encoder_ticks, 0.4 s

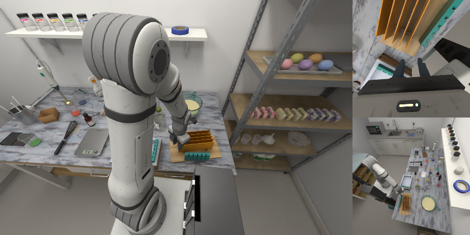R joints 109 13 140 4 31 23, -36 -297 142, 6 6 -100, -70 72 0, 34. Torso joints 605. Base. Head -84 47. Camera -68 70 757, 7 -68 -73, -99 -11 0
3293,2195,3643,2096,2402,2304,34,605,0,0,2048,1093,2583

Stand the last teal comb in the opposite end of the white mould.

3383,2206,3624,2081,2382,2430,34,605,0,0,2048,1093,2583
